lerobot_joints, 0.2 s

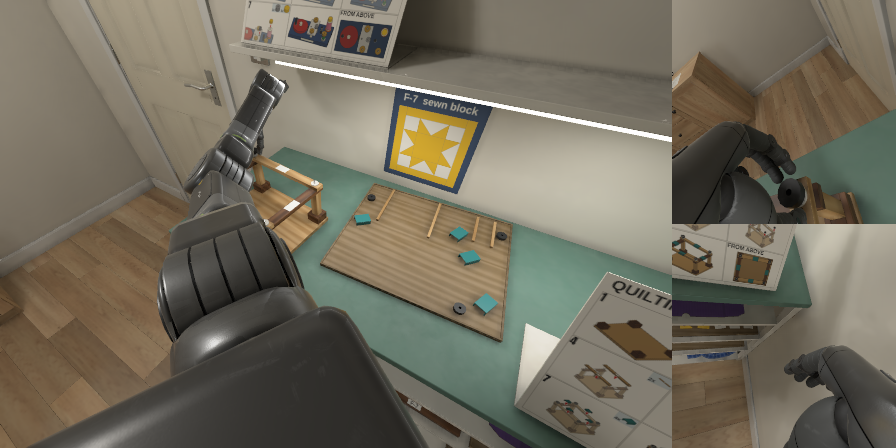R joints 119 101 -112 137 -105 82 -133, 277 -375 204, -25 4 -97, 95 -16 -26, 96, tips 15 -12 123, 21 106 124, 4 106 125, -13 107 122, -28 104 102. L joints 2 71 35 51 14 -95 74, 153 864 173, 0 0 -100, 64 -77 0, 32, tips 15 -23 125, 24 -70 126, 6 -70 126, -10 -40 66, -22 -39 60. Torso joints 365. Base. Head 62 46. Camera 28 73 619, 32 61 -72, 88 -47 0
{"right_j1.pos": 118.6, "right_j2.pos": 101.3, "right_j3.pos": -112.2, "right_j4.pos": 137.3, "right_j5.pos": -105.5, "right_j6.pos": 82.5, "right_j7.pos": -133.2, "right_grip.pos": 100, "right_thumb_x.pos": 15.0, "right_thumb_y.pos": -12.1, "right_thumb_z.pos": 123.1, "right_index_x.pos": 21.1, "right_index_y.pos": 105.7, "right_index_z.pos": 124.2, "right_middle_x.pos": 4.0, "right_middle_y.pos": 106.3, "right_middle_z.pos": 125.3, "right_ring_x.pos": -12.5, "right_ring_y.pos": 106.7, "right_ring_z.pos": 121.6, "right_little_x.pos": -28.1, "right_little_y.pos": 104.4, "right_little_z.pos": 102.2, "left_j1.pos": 1.9, "left_j2.pos": 70.6, "left_j3.pos": 35.4, "left_j4.pos": 51.0, "left_j5.pos": 13.9, "left_j6.pos": -94.8, "left_j7.pos": 73.8, "left_grip.pos": 34, "left_thumb_x.pos": 14.8, "left_thumb_y.pos": -22.7, "left_thumb_z.pos": 124.8, "left_index_x.pos": 24.0, "left_index_y.pos": -70.4, "left_index_z.pos": 126.0, "left_middle_x.pos": 5.9, "left_middle_y.pos": -69.9, "left_middle_z.pos": 125.7, "left_ring_x.pos": -9.9, "left_ring_y.pos": -40.0, "left_ring_z.pos": 65.8, "left_little_x.pos": -21.6, "left_little_y.pos": -38.8, "left_little_z.pos": 59.7, "t1.pos": 365.5, "forward.pos": 0.0, "left.pos": 0.0, "turn_left.pos": 0.0, "pan.pos": 62.0, "tilt.pos": 45.8}

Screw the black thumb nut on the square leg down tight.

{"right_j1.pos": 118.6, "right_j2.pos": 101.2, "right_j3.pos": -112.3, "right_j4.pos": 137.2, "right_j5.pos": -105.5, "right_j6.pos": 82.4, "right_j7.pos": -133.2, "right_grip.pos": 100, "right_thumb_x.pos": 14.9, "right_thumb_y.pos": -12.0, "right_thumb_z.pos": 123.1, "right_index_x.pos": 21.1, "right_index_y.pos": 105.6, "right_index_z.pos": 124.3, "right_middle_x.pos": 3.9, "right_middle_y.pos": 106.3, "right_middle_z.pos": 125.3, "right_ring_x.pos": -12.6, "right_ring_y.pos": 106.7, "right_ring_z.pos": 121.6, "right_little_x.pos": -28.2, "right_little_y.pos": 104.3, "right_little_z.pos": 102.2, "left_j1.pos": 1.9, "left_j2.pos": 70.6, "left_j3.pos": 35.4, "left_j4.pos": 51.1, "left_j5.pos": 14.0, "left_j6.pos": -94.8, "left_j7.pos": 73.7, "left_grip.pos": 32, "left_thumb_x.pos": 14.9, "left_thumb_y.pos": -25.7, "left_thumb_z.pos": 124.8, "left_index_x.pos": 24.0, "left_index_y.pos": -66.8, "left_index_z.pos": 126.0, "left_middle_x.pos": 5.9, "left_middle_y.pos": -67.5, "left_middle_z.pos": 125.7, "left_ring_x.pos": -10.4, "left_ring_y.pos": -40.0, "left_ring_z.pos": 66.3, "left_little_x.pos": -21.4, "left_little_y.pos": -38.7, "left_little_z.pos": 59.7, "t1.pos": 365.5, "forward.pos": 0.0, "left.pos": 0.1, "turn_left.pos": 0.0, "pan.pos": 62.0, "tilt.pos": 45.8}
